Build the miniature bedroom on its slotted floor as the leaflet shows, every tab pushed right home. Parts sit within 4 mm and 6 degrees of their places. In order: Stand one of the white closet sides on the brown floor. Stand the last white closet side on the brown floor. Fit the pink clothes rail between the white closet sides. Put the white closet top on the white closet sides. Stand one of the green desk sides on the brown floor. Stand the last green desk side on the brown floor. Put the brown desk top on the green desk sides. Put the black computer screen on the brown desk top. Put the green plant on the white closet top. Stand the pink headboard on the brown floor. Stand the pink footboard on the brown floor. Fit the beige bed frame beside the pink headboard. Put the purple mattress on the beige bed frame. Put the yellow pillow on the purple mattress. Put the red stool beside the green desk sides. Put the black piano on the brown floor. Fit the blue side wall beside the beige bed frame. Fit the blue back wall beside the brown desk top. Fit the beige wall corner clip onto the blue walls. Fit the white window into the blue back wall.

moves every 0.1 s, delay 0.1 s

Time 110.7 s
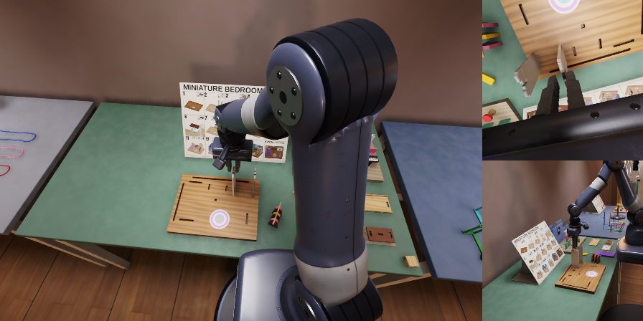C555 R492656347499600499401499510014e519535295 E505555

hold
R501499499
R501498499500500500540
R503494497500498500540
R507490494501494500540
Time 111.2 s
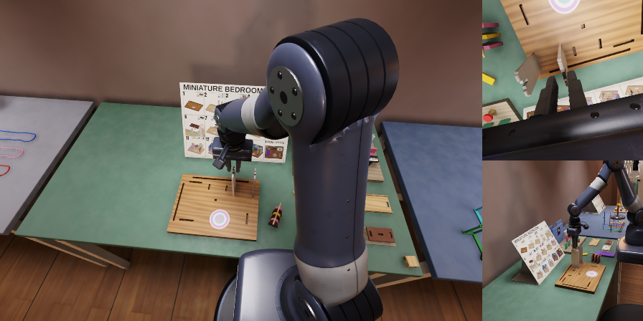C555 R492655347499600499400499509026e520535294 E505555

R517491487501486500540
R526495480500479500540
R533501474500473500540
R538508471500468500540
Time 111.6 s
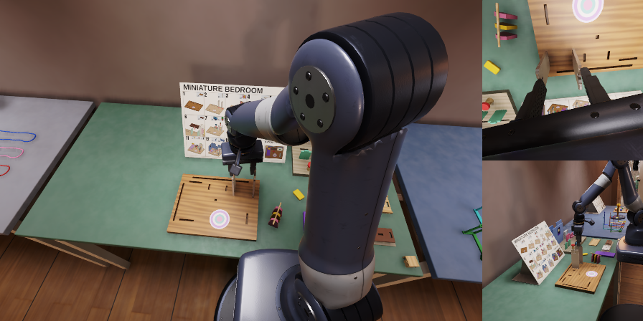C555 R502653339499600500402499479062e526530287 E505555

R538516471500467499538
R536522472500467499500
R533528475500466500500
R530533478500467500500
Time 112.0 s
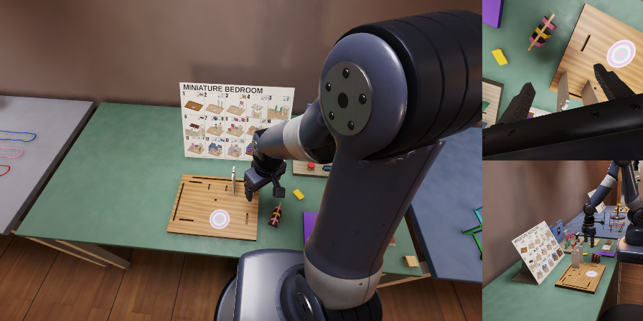C555 R518663327499600500425499434098e530530287 E505555

R526533482500471499500
R521530485500475499500
R515524489500481500500
R510517493501488500500
